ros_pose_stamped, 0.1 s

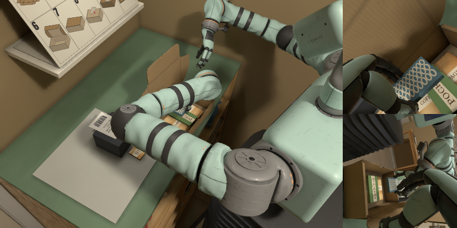R 509 -170 998, 16 42 -89, -73 66 18, 57, tips 13 5 104, 18 74 105, 3 74 105. L 436 7 927, -1 1 -100, -98 -18 1, 47, tips 13 -10 104, 18 -69 105, 3 -69 106. Base. Camera 4 512 1695, 43 -46 -77, -70 -71 3
right_pose: {position: {x: 0.5090, y: -0.1702, z: 0.9984}, orientation: {x: -0.375, y: 0.898, z: 0.166, w: 0.160}}
right_gripper: {position: 0.0573}
right_thumb: {thumb_x: 0.0127, thumb_y: 0.0045, thumb_z: 0.1043}
right_index: {index_x: 0.0176, index_y: 0.0745, index_z: 0.1051}
right_middle: {middle_x: 0.0033, middle_y: 0.0743, middle_z: 0.1053}
left_pose: {position: {x: 0.4356, y: 0.0065, z: 0.9268}, orientation: {x: 0.768, y: -0.640, z: -0.006, w: 0.001}}
left_gripper: {position: 0.0466}
left_thumb: {thumb_x: 0.0127, thumb_y: -0.0099, thumb_z: 0.1044}
left_index: {index_x: 0.0182, index_y: -0.0691, index_z: 0.1055}
left_middle: {middle_x: 0.0031, middle_y: -0.0691, middle_z: 0.1055}
base: {forward: 0.0000, left: 0.0000, turn_left: 0.000}

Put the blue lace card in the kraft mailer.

right_pose: {position: {x: 0.5089, y: -0.1705, z: 0.9984}, orientation: {x: -0.375, y: 0.898, z: 0.165, w: 0.160}}
right_gripper: {position: 0.0574}
right_thumb: {thumb_x: 0.0128, thumb_y: 0.0045, thumb_z: 0.1043}
right_index: {index_x: 0.0175, index_y: 0.0746, index_z: 0.1053}
right_middle: {middle_x: 0.0033, middle_y: 0.0741, middle_z: 0.1054}
left_pose: {position: {x: 0.4425, y: -0.0169, z: 0.8971}, orientation: {x: 0.764, y: -0.645, z: -0.003, w: 0.002}}
left_gripper: {position: 0.0321}
left_thumb: {thumb_x: 0.0138, thumb_y: -0.0303, thumb_z: 0.1013}
left_index: {index_x: 0.0178, index_y: -0.0561, index_z: 0.1041}
left_middle: {middle_x: 0.0033, middle_y: -0.0611, middle_z: 0.1042}
